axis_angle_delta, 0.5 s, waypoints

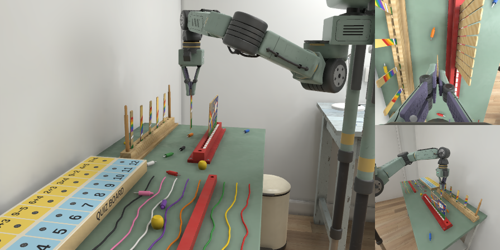R 667 -51 956, 1 -1 -100, -100 0 -1, 2. Base. Camera 395 1236 1145, 21 -95 -23, -98 -22 0

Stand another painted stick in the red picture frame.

position: -6.7 5.7 -0.6; rotation: 0.39 0.92 0.00 0.5; gripper: 0.0
